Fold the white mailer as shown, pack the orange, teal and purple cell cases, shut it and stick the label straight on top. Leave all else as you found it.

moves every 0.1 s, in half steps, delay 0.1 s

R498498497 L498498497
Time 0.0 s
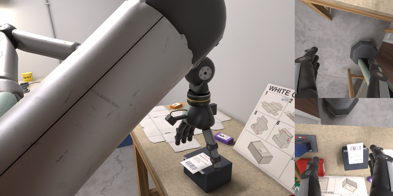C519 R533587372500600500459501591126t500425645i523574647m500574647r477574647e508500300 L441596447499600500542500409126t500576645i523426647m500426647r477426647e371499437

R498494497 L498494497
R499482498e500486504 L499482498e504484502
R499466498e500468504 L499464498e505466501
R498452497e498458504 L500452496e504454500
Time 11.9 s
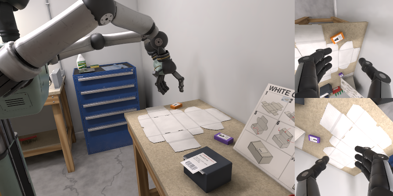C519 R528572473522597510415514550060t500455645i523533647m500533647r477533647e467486406 L529580559543589484589461523067t500546645i523462647m500462647r477462647e423514558

R549512473501472490500t500510500i500496500m500496500r500496500e516528479 L498504497t500497500i500504500m500504500r500504500
R547514473500472488500t500511500i500498500m500498500r500498500e516530479 L497506499t500487498i500508499m500508499r500508499
R543514475500472488500t500504500i500499500m500499500r500499500e516530479 L496506498t500498500i500500499m500500499r500500499
R541518476503470489500t500508498i500495499m500495499r500495499e516532479 L496504498t500498500i500498500m500498500r500498500
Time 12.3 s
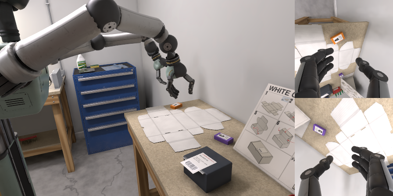C519 R539575468527595515407521531044t500466645i523527646m500527646r477527646e470491400 L529581559543589484589461523051t500537645i523468646m500468646r477468646e424514558

R538520478503470489500t500501500i500499500m500499500r500499500e514530480 L496504498
R534524480501470490500t500504500e511530484 L496504498
R531526482501472490500t500506500i500498500m500498500r500498500e513534487 L496506498
R529536483501480490500t500517496i500492498m500492498r500492498e516542491 L496516498
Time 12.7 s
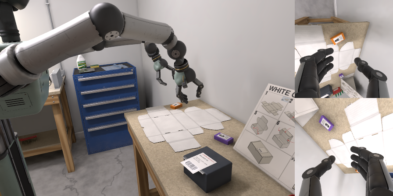C519 R548581464529593523404527509039t500469645i523526646m500526646r477526646e473497395 L529583559543589484589461523054t500537645i523465647m500465647r477465647e424515558

R530544485500486493500t500501500i500501500m500501500r500501500 L497526499
R526554489t500498501 L500542500
R521562492 L500556500
R516570495e513562518 L500566500
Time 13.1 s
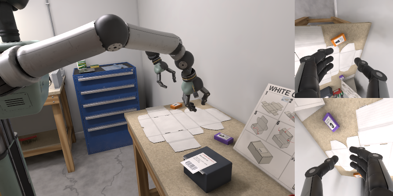C519 R555591461530592525405531501033t500474644i523525646m500525646r477525646e475506396 L530590559543589484589461523054t500537645i523465647m500465647r477465647e425520557

R511576498e512568521 L500574500
R507578500 L502578499
R505574501 L502574499
R502546499 L499546498
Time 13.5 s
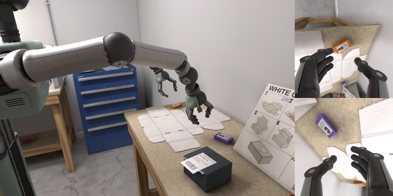C519 R557608461530592525405531501036t500473645i523526646m500526646r477526646e477518400 L531607559543589484589461523054t500537645i523465647m500465647r477465647e427529554

hold
hold
R495496499
hold
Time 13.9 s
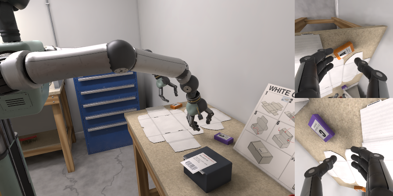C519 R558612461530592525405531501036t500472645i523526646m500526646r477526646e478519400 L531611559543589484589461523054t500537645i523465647m500465647r477465647e427530554

hold
L497500499
R495498499
hold
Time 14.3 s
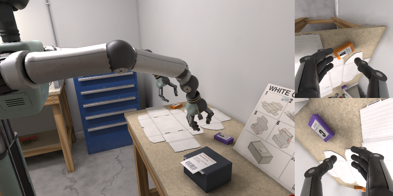C519 R558612461530592525405531501036t500472645i523526646m500526646r477526646e478519400 L532611559543589484589461523054t500537645i523465647m500465647r477465647e428530553

hold
hold
hold
R497526495 L491528501
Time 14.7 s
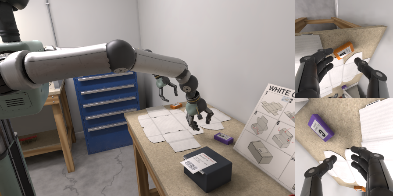C519 R558612461530592525405531501036t500472645i523526646m500526646r477526646e478519400 L531611559543589484589461523054t500537645i523465647m500465647r477465647e428530553

R496552493 L489552502
R495554496 L491552501
R499530498 L496530500
R496512498 L493514500
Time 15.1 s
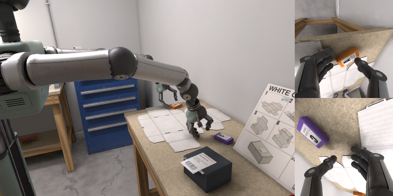C519 R558621461530592525405531501036t500472645i523525646m500526646r477526646e478525401 L531620560543589484589461523054t500537645i523466646m500465647r477465647e428536551

hold
Li500497501
Ri500504502 Li500495501
Ri500505502
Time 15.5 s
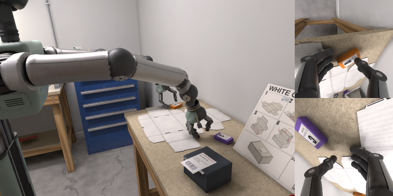C519 R557622461530592525405531501036t500472645i523523645m500526646r477526646e478526401 L531620560543589484589461523054t500537645i523468646m500465647r477465647e429536551

R492504495 L492504498i500494501
R485502495i500506502 L486504496i500493501
R482502492i500508503 L484502496i500492502
R476500491i500509503 L478502494i500490502
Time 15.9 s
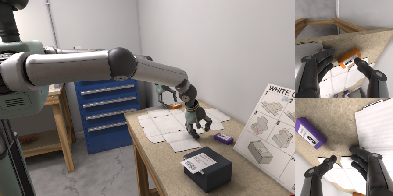C519 R556622460530592525405531501036t500472645i523522645m500526646r477526646e478524398 L529621560543589485589461523054t500537645i523469646m500465647r477465647e427536554

R457500481i500510503 L461502486i500489502
R435502473501502502500i500511503 L446502476500502500500i500488502
R425502467501504502500 L437502472500504500500i500487502
R425504467500504500500i500512502e493484441 L434502471498504501500i500487501
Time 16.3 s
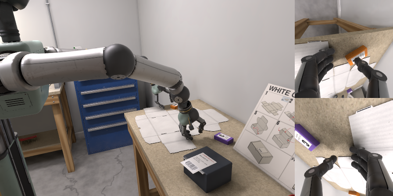C519 R544621455531592525405531502036t500472645i523524647m500526646r477526646e477521386 L520620556543589485589460521054t500537645i523468647m500465647r477465647e417535567

R426504469 L431504473i500487501e455498545
R425504472i500512502 L428506475i500487501
R425506475501500502500 L423506476
R429506477i500512502 L424506477i500487501
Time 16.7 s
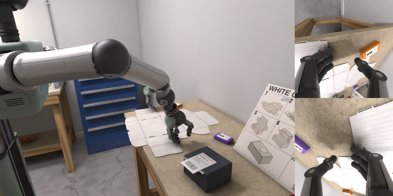C519 R529621450532592525405532504036t500472645i523525646m500526646r477526646e475518374 L506620550543589484590461521054t500537645i523466647m500465647r477465647e405535577

R445506486501494502500 L429506481498496501500
R462506494501490502500i500513502 L430506488498492501500i500487501
R471506498499490503500 L432506491498490501500
R474506499498490501500i500514502 L438506493498488501500i500487501
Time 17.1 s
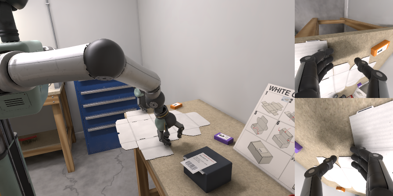C519 R521621448530592527405531498036t500472645i523525646m500526646r477526646e474517369 L492620547544589486588461525054t500537645i523466647m500465647r477465647e394535583

R481504499 L458506495
Ri500514502 Li500486501
Ri500514502 L492508498
R496506498
